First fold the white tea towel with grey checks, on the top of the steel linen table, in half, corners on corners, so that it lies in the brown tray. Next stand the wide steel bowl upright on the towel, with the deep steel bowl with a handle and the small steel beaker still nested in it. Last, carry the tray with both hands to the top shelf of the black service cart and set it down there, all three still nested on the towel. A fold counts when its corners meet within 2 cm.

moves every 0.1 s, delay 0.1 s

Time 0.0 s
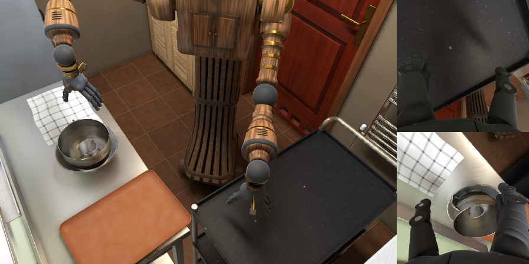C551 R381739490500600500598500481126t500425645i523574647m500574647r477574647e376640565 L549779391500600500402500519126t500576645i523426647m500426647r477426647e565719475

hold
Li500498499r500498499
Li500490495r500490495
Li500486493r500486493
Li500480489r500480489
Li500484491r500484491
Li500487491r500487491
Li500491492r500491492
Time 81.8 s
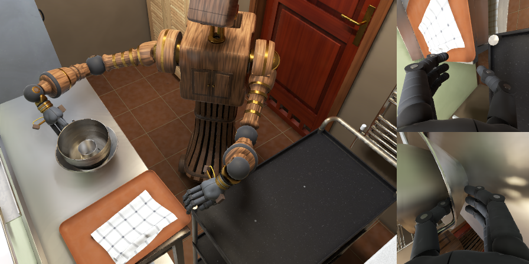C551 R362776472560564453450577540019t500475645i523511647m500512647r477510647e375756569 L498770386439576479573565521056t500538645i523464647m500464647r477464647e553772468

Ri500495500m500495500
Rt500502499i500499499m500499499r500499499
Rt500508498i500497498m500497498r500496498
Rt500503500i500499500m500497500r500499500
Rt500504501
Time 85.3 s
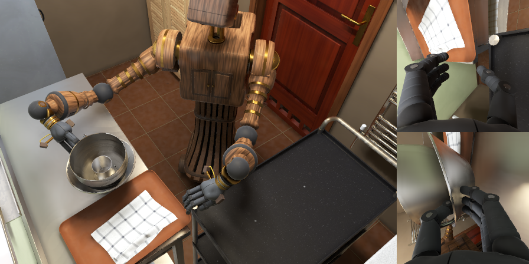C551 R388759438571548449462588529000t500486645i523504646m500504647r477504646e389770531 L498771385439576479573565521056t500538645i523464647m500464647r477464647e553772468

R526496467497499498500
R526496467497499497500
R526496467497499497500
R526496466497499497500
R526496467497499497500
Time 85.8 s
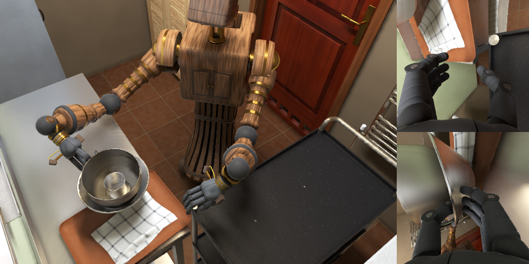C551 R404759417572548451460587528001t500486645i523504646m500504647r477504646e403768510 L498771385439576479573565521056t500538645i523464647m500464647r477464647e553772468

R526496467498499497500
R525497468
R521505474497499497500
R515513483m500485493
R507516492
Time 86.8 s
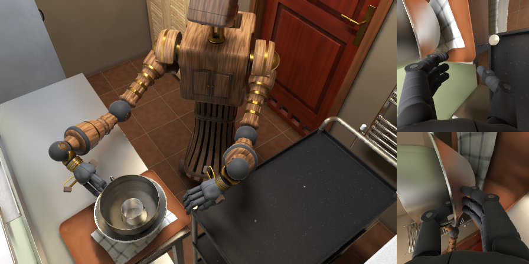C551 R417768398574548452460588527001t500486645i523504646m500504647r477504647e414764498 L498771385439576479573565521056t500538645i523464647m500464647r477464647e553772468

hold
R499496502497500496500
R500496501497500496500
R500496501497500496500
R501496502497500496500
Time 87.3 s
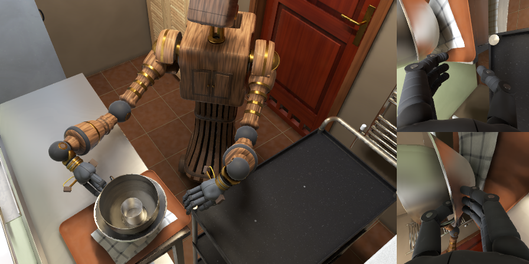C551 R418768398574546452462589526001t500486645i523504646m500504647r477504647e414764499 L498771385439576479573565521056t500538645i523464647m500464647r477464647e553772468

R500496502
hold
hold
R501498501m500484492
R501501501498500498500
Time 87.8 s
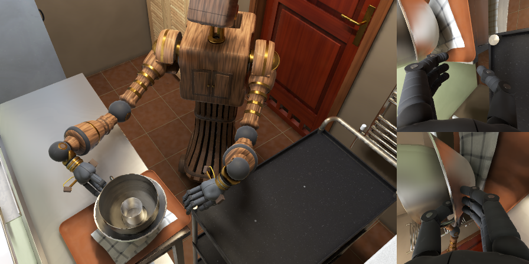C551 R417768398575546452462589526001t500486645i523504646m500504647r477504647e414764499 L498771385439576479573565521056t500538645i523464647m500464647r477464647e553772468

R501502502499500499500
R500502502499500499500
R500502502499500499500
R500502501499500499500
R501502501499500499500
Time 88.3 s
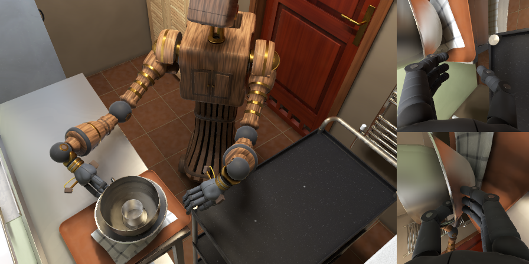C551 R418771398573549453460587527001t500486645i523504646m500504647r477504647e414765499 L498771385439576479573565521056t500538645i523464647m500464647r477464647e553772468

R501501501
R500502502499500499500
R500503502
R501502501499500499500
hold
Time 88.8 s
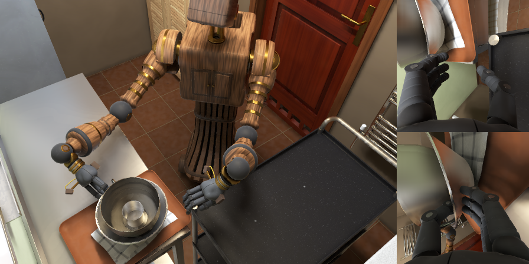C551 R418773398572551453457586528000t500486645i523503646m500503646r477503646e415765499 L498771385439576479573565521056t500538645i523464647m500464647r477464647e553772468

hold
R500503501501500501500t500517492i500491496m500488495r500490496
R500504501t500506498i500497499m500496499r500497499
R500504501t500499500i500501500m500502500r500501500
R498505502t500498500i500503500m500503500r500503500
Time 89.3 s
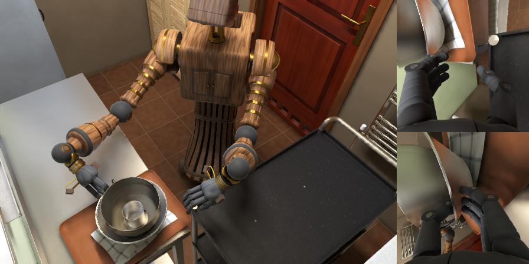C551 R418774398571554454455584529000t500485645i523502646m500502646r477503646e415765498 L498770386439576479573565521056t500538645i523464647m500464647r477464647e553772468

R498506502t500498499i500505500m500505500r500505500
R498506501t500498499i500506500m500506500r500506500
R497505502t500491499i500516500m500515500r500515500
Rt500490499i500514500m500514500r500514500
R496494503t500491499i500511501
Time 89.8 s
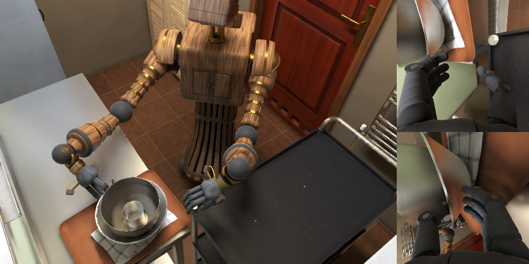C551 R417775399571553453456585529019t500476645i523513646m500512646r477512646e415766499 L498771386439576479573565521056t500538645i523464647m500464647r477464647e553772468

R494482504
R491473506t500499500
R489469508t500504500i500501500m500501500
R482467512t500508500i500501500
R476468516
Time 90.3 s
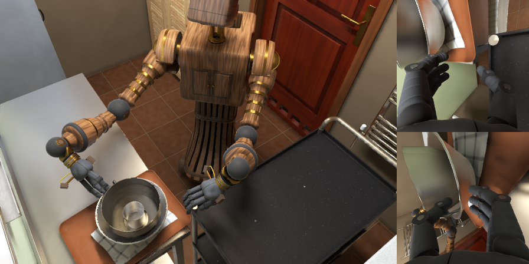C551 R413765401571553453456585529032t500470645i523520647m500520646r477520646e412762499 L498771386439576479573565521056t500538645i523464647m500464647r477464647e553772468

R478474515
R485481511
R493491505
hold
R500500500
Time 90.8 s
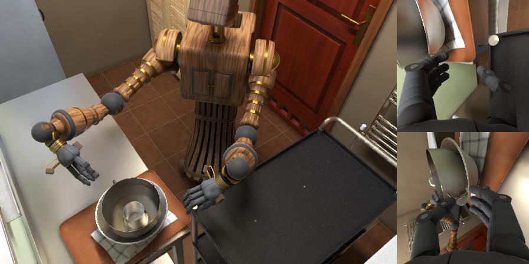C551 R404754407571553453456585529026t500477644i523521647m500520646r477520646e407755501 L498770386439576479573565521056t500538645i523464647m500464647r477464647e553772468

hold
R499499501500499501500t500495500i500505500m500506500r500506500
R496500500496496505500t500488500i500512500m500513500r500513500
R493501499491493510500
R489501498487489514500
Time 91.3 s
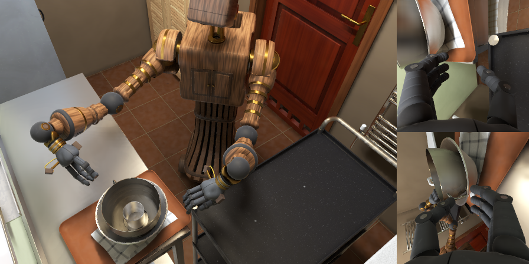C551 R403754407571554454453584526034t500474644i523525647m500525646r477525646e407753500 L498770386439576479573565521056t500538645i523464647m500464647r477464647e553772468

R485501497484486517500t500496500m500503500r500503500
R485502497482485519500
R485502498481486520500i500501500
R484502498481486520500
R483502497482485520500
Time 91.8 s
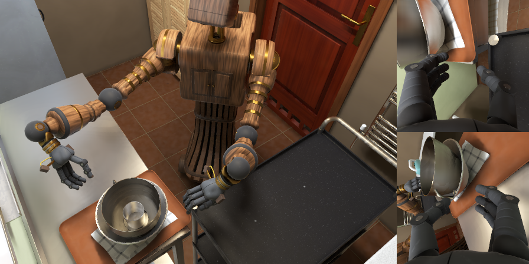C551 R396755406563562453426567488049t500466644i523533647m500533646r477533646e407746499 L498771386439576479573565521056t500538645i523464647m500464647r477464647e553772468

R484502497482485520500
R485502498482485520500
R484503498482485520500
R484502497481485520500
R485503497482484520500
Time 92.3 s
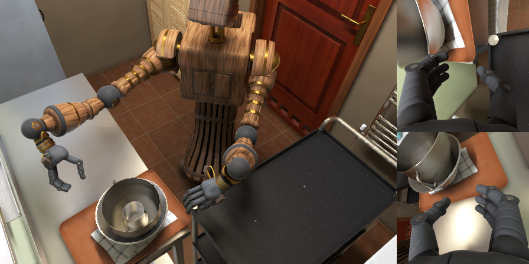C551 R386757404553567448418526449049t500466644i523533647m500533646r477533646e405743500 L498771386439576479573565521056t500538645i523464647m500464647r477464647e553772468

R486504497483484521500
R488505495485484521500
R490507495486483522500
R493508494487483523500
R494509493488483523500
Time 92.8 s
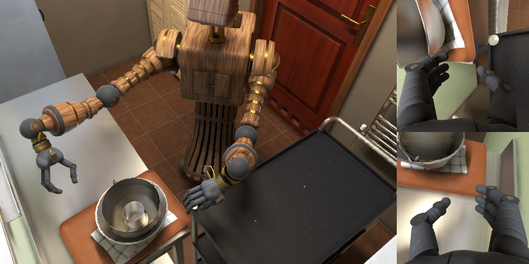C551 R379760402544569442438477425049t500466644i523533647m500533646r477533646e405743500 L498770386439576479573565521056t500538645i523464647m500464647r477464647e553772468

R495510492490483523500
R496510492490483524500
R497511492490483524500
R496511492490483524500
R496510493490483524500
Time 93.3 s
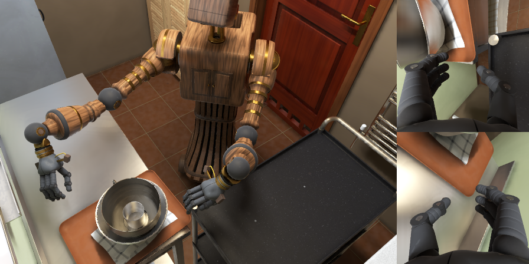C551 R376766397531574440482442420049t500466644i523533647m500533646r477533646e407747499 L498771386439576479573565521056t500538645i523464647m500464647r477464647e553772468

R496510493491483523500
R496510493491484523500
R497510493491485521500
R498509495493487517500
R498505496495491512500
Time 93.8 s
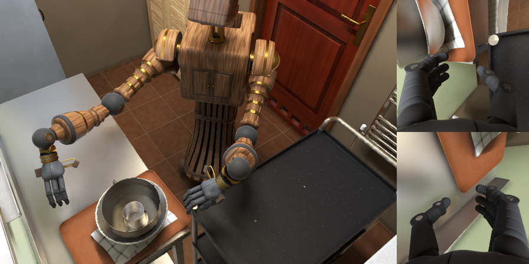C551 R374772393518573435533433434049t500466644i523533647m500533646r477533646e408754499 L498771386439576479573565521056t500538645i523464647m500464647r477464647e553772468

R499502498497496506500
R500499500499499502500
R500499501
hold
hold
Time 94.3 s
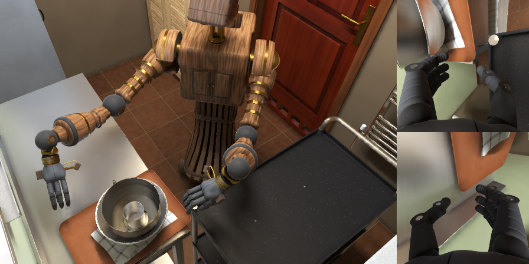C551 R373773392516572433546434441049t500466644i523533647m500533646r477533646e409757500 L498770386439576479573565521056t500538645i523464647m500464647r477464647e553772468

hold
hold
R501499501
hold
hold
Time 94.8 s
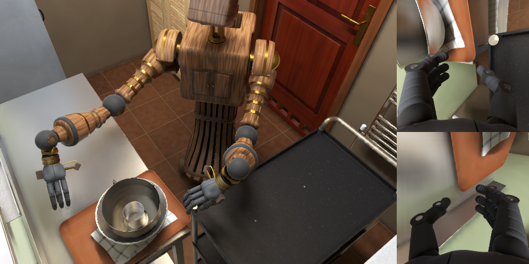C551 R373773392516572433546434440049t500466644i523533647m500533646r477533646e409757500 L498771386439576479573565521056t500538645i523464647m500464647r477464647e553772468

hold
R502503499t500504500i500495500m500495500r500496500 L500504501t500495500i500505500m500505500r500505500
R505507498 L500508501
R508510496t500504500i500495500r500496500 L499511501500499500500t500495500i500505500m500505500r500505500
R510512494t500504500i500495500m500495500r500496500 L499513502t500495500i500505500m500505500r500505500
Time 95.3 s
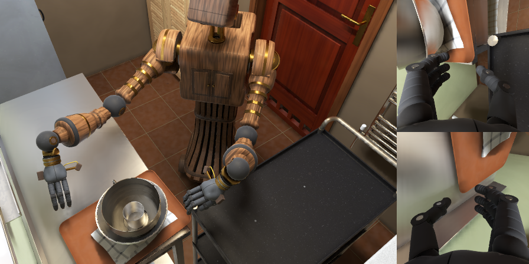C551 R374775392516572433546434440044t500468645i523530647m500530646r477530646e409758500 L498772386439576479573565521050t500535645i523467647m500467647r477467647e553773468

R511514492t500504500i500495500m500496500r500496500 L498515502t500494500i500505500m500505500r500505500
R512515491500499500500t500504500i500495500m500496500r500496500 L497517501t500494500i500505500m500505500r500505500
R510516490t500504500i500495500m500496500r500496500 L495518500t500494500i500505500m500505500r500505500
R506516490t500504500i500495500m500496500r500496500 L493517499t500494500i500505500m500505500r500505500
R503514490t500504500i500495500m500496500r500496500 L493515498t500494500i500505500m500505500r500505500
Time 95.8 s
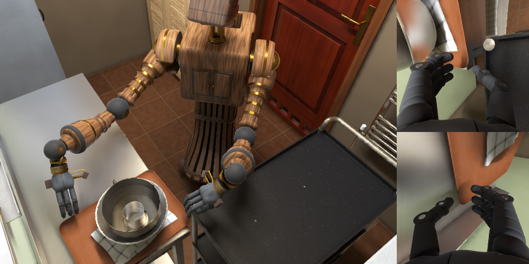C551 R380783387516572433547434441034t500473645i523523647m500524646r477525646e413761498 L497781386439576478573565522037t500528645i523474647m500474647r477474647e552778471

R502511492t500504500i500495500m500496500r500496500 L494512498t500494500i500505500m500505500r500505500
R502506494t500504500i500495500m500496500r500496500 L494510498t500494500i500505500m500505500r500505500
R503504496t500504501i500495500m500496501r500496501 L495508499t500494500i500505500m500505500r500505500
R502504498t500503501i500495500m500496500r500496500 L496505499t500494500i500505500m500505500r500505500
R500504500t500503501i500495500m500495500r500495500 L497503499t500494500i500505500m500505500r500505500
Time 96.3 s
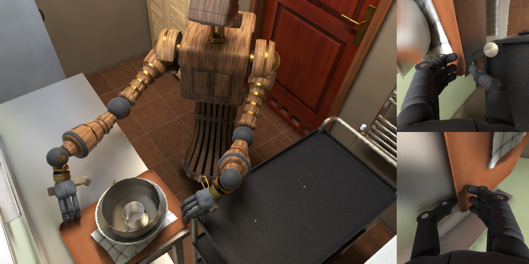C551 R381788383516572433547434441021t500480644i523516647m500519646r477520646e415757496 L493788385439576478573565522022t500520645i523481647m500481647r477481647e551779473

R499503502t500500501i500495500m500494500r500495500 L499502500t500494500i500505500m500505500r500505500
R499503502t500497501i500495500m500495500r500495500 L501502500t500494500i500505500m500505500r500505500
R499503502i500495500m500495500r500495500 L502502500t500500499i500505500m500505500r500505500
Ri500495500m500495500r500495500 L503502501i500505500m500505500r500501500
Ri500495500m500495500r500495500 Li500503500m500505500r500501499
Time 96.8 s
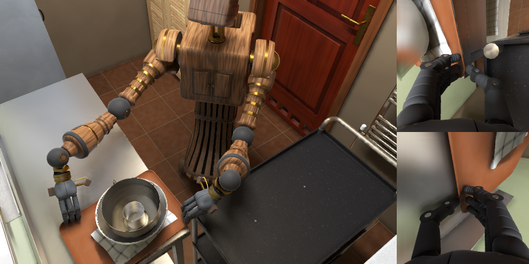C551 R381789384516572433547434441009t500485644i523509647m500512647r477513647e415758496 L493789385439576478573565522009t500514646i523488647m500488647r477485648e550780473

Rm500495500r500495500 L502503500t500501500i500501499m500505500
Rm500495500r500495500 Li500503499m500503500r500503499
Rt500498501m500499499r500500499 Lt500491497i500508497m500504498r500509497
Rt500503500i500496499m500498499r500499499 Lt500482492i500513495m500508495r500514495
Ri500496498 Lt500476488i500517493m500511494r500517493
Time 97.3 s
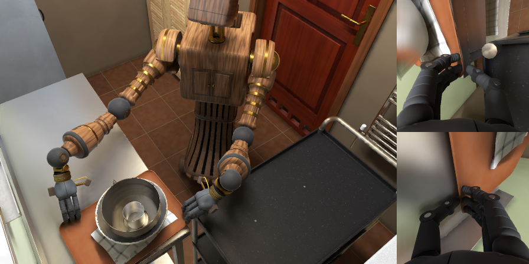C551 R381789384516572433547434441003t500485644i523506647m500505647r477507647e414758496 L493789385438576478573565522004t500515645i523487647m500493647r477484648e551780473

R499502500i500496498 Lt500480489r500517493
Li500517493
Lm500510495r500518493
hold
hold
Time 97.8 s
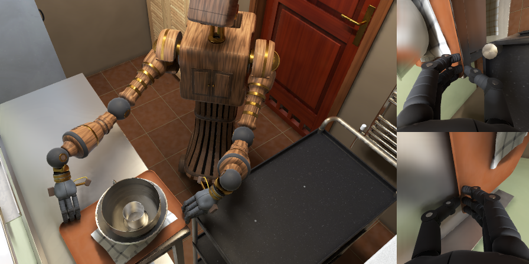C551 R381789384517572433546434441001t500487644i523506647m500505646r477507646e414758496 L493789385438575478572566522000t500510643i523488647m500495645r477485647e551780473

R499500500 L502500500
R499497500 L502497500
R500492500 L502492500
R500486501t500503499i500496499m500498499r500498500 L502486500
R501480501i500496499m500497499r500497499 L502479500i500515493m500508496r500516493
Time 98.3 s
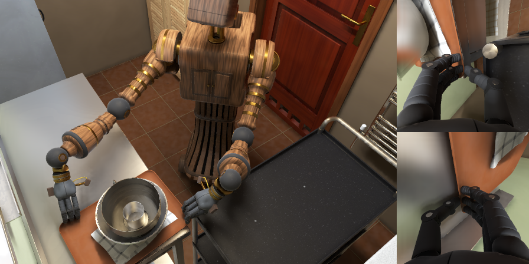C551 R380788384516572433546434440001t500487644i523504646m500505646r477507646e414758496 L493789385439576479573565522000t500511643i523489647m500496645r477486647e551780473

R501476501t500506498 L501474501
R501478502t500504498i500499499 L501473502t500479489m500507497r500513495
R500482502t500504499i500499500m500498500r500498500 L501477502
R500489501t500502502i500504502m500500501r500500502 L501485501
Rt500501502i500504502
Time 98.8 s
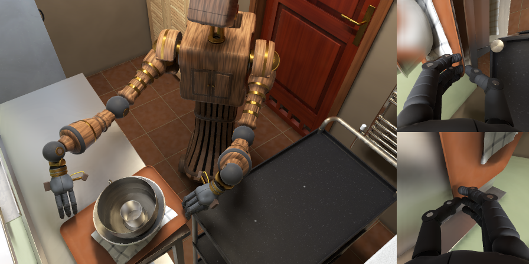C551 R380778384516572433547434441000t500489643i523500645m500504646r477504645e414754495 L493778385439576478573565522000t500512643i523489647m500496645r477489646e550775470

Rt500502501i500503501
R501498502t500496500i500511500m500509500r500509500 L501498501500500500500
R501499503500499500500t500487500i500517500m500512499r500513499 L501500502
R502500505501499499500t500483500i500515500m500517500r500520500 L501503502
R503500507501498498500i500516500m500516500r500516500 L501507502
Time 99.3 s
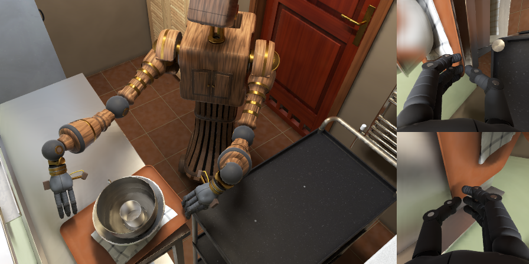C551 R381777384517572433547434441006t500486645i523510646m500510647r477510646e414754495 L493778385439576478573565523000t500512643i523489647m500496645r477489646e550775470

R503500509501497498500 L501511502
R504501510502497497500 L501512502500501500500
R505502511502497497500 L500511502
R505502511502497497500 L500510502t500478488i500515493m500506497r500510496
R504502510502497497500 L500509502
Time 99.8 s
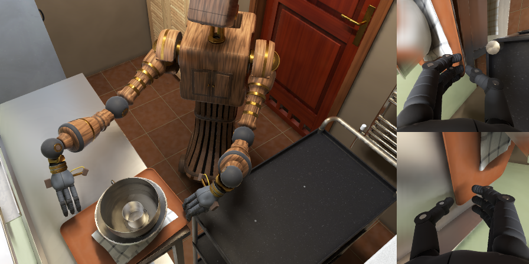C551 R383778389524574437547434441036t500472645i523526646m500526647r477526647e412757497 L494785385439576478573565522000t500512644i523490647m500497645r477489646e551779473

R503501508502497498500 L500505501
R503501507502497499500 L500503501
R502500505501498499500 L500501501
R501500504 L500500501
R500499502
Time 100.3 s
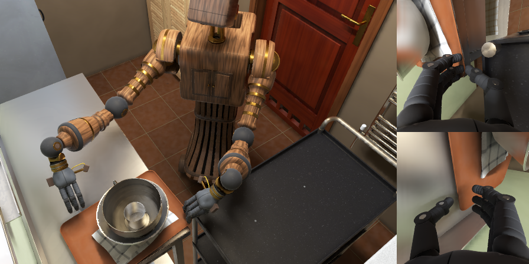C551 R385779392528575440548435441036t500472645i523526646m500526647r477526647e411758498 L494788385439576478573565521000t500512644i523490647m500497645r477489646e551780473

L500500501
hold
hold
R502505497t500506500i500495500m500495500r500495500
R504511494
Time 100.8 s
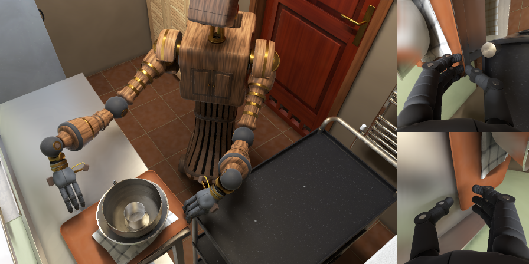C551 R385779393529575440547435441036t500472645i523526646m500526647r477526647e411758498 L494788385438576478573565521000t500512644i523490647m500497645r477489646e551781473

R507515491m500495500r500495500 L500500501
R508515489t500506500i500495500m500495500r500495500
R507513490t500506500i500495500m500495500r500495500
R504509493500500500500m500495500r500495500
R501505498t500506500i500495500m500495500r500495500
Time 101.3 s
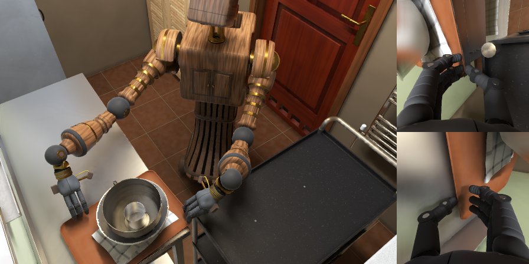C551 R388787388529575440547435441022t500480645i523519646m500519647r477519647e414756496 L494788385439576478573565521000t500512644i523490647m500496645r477489646e551781473

R499502501t500501500i500495500m500495500r500495500
R499502502t500499500i500495500m500495500r500495500
R499502502t500498500i500495500m500495500r500495500
R499502502i500495500m500495500r500495500
R498502502i500495500m500494500r500495500
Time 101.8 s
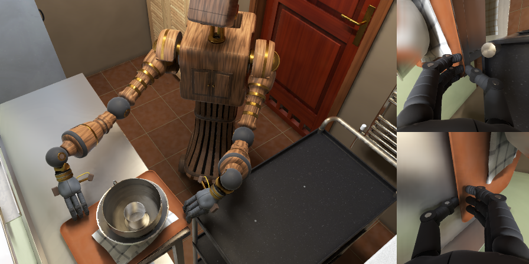C551 R388788387529575440547434441011t500484645i523513647m500512647r477512647e414756496 L494788385439576478573565522000t500512644i523490647m500496645r477489646e551781473

Ri500495500m500494500r500495500 Lt500477487m500505498
Ri500495500m500495500r500495500
Rt500499501i500499500m500499500r500499500
Rt500505498i500497498m500497498r500497498
Rt500514495i500493497m500493497r500493497
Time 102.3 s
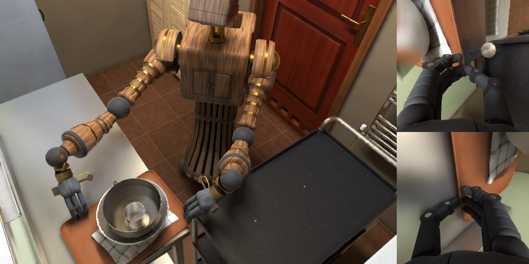C551 R388789388529575440547434441003t500485644i523506647m500506647r477506647e414757496 L494788385438576478573565522000t500512644i523490647m500496645r477488646e551781473

Rt500521490i500489495m500488494r500488494
Rt500520490i500489495m500487494r500488494
Ri500489495r500488494
Rm500487494
hold
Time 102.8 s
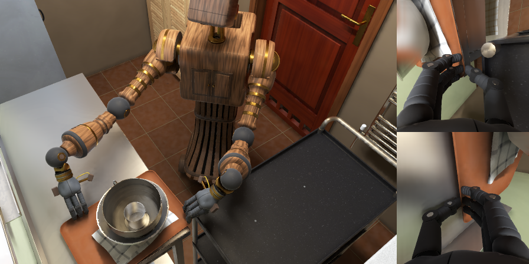C551 R387789388529575440547434441000t500490643i523504645m500504646r477505646e414757496 L494788385438576478573565522000t500512644i523490647m500496645r477488646e551781473

Rr500488494
hold
hold
R500497501 L499498501i500516493r500510497
R500495501 L499495501
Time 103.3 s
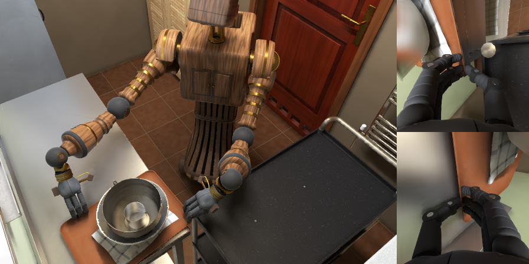C551 R387789388529575440547434441000t500490643i523504645m500504646r477504646e414757496 L494788385439576478573565522000t500512644i523490647m500496645r477488646e551781473

R500490501 L500490501
R500484501 L500484501
R500477501 L500478501
R501474501 L501476502
R501474502 L501475502
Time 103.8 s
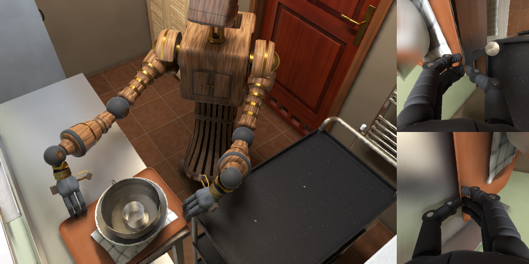C551 R387785388529575440547435441000t500489643i523504645m500504646r477504646e414755495 L493784385439576479573565522000t500512644i523489647m500496645r477490647e551778472

R501477502 L501478502i500518492r500506498
R501485502 L501485502t500476486i500518491r500503499
Rt500520489m500489494r500490495 Lr500500499
R501495501
hold
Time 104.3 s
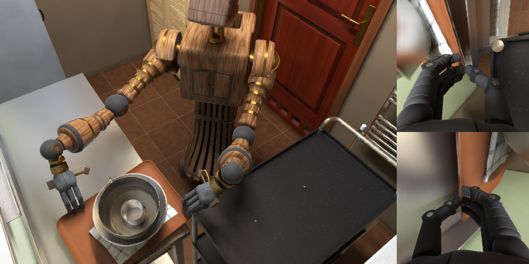C551 R387777388529575441547435441000t500489643i523504645m500503646r477503645e414751495 L494777385439576479572565523000t500512644i523488647m500496646r477493645e550774470

hold
Lr500500501
R500496502498500500500 L500495502497501499500t500477486i500518492m500504498r500508497
R500495502497500500500 L500494502495501499500
R500492502496500501500 L500492503493501500500
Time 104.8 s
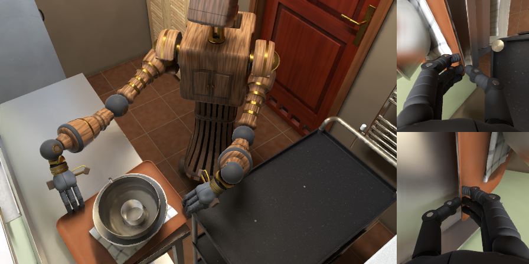C551 R387777388529574440547434441000t500489643i523504645m500503646r477503645e414751495 L494777385439576478573565523000t500512644i523488647m500496646r477494645e550774470

R501487502494500501500 L501489503492501500500t500476486r500504498
R504484505494501501500 L505485502492502499500
R509483508495502500500 L509483501492503499500
R517487512496504500500 L516487498493505500500
R524492517497506501500 L523493495496507500500
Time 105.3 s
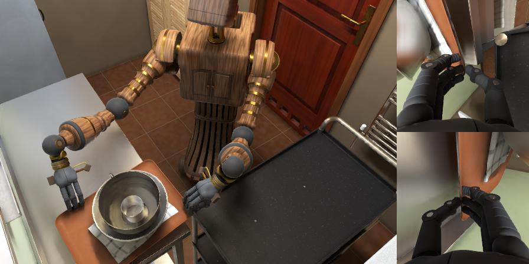C551 R389772389528570434546430446000t500489643i523504645m500503646r477503645e413760498 L495772385438573471573567514000t500513644i523488647m500496646r477497643e550777471

R530496520498507501500 L528496493497508499500
R533496521498507500500 L530497493497509499500
R535497523499508500500 L530497493498509499500r500501500
R536496523500508500500 L530497492498509499500
R536496522500508500500 L530497492498509500500
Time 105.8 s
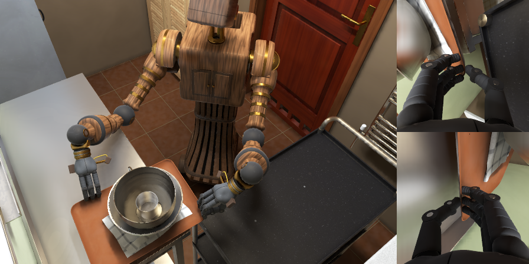C551 R404771398519568429539428442000t500489643i523504645m500503646r477503645e416781507 L509771381435572477574568501000t500513644i523488647m500496646r477497643e562774466

R536497522499508500500r500491496 L529498493499509500500
R535499521499508501500 L527499493499509499500
R533503520500508501500 L524503493498508499500
R528507517500506500500 L521508495498507499500
R518513511500504500500 L514514497498505499500
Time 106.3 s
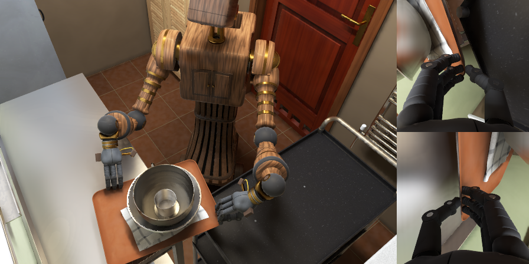C551 R422772409508567427530428437000t500489643i523504645m500503646r477503646e428795511 L523772376432572487573568490000t500513644i523488647m500496646r477496644e572766461

R509517506 L507516499
R503516503500501500500 L502515501
R501513502 L501512502
R500511502 L501512502
R500511502 L501512502499501500500
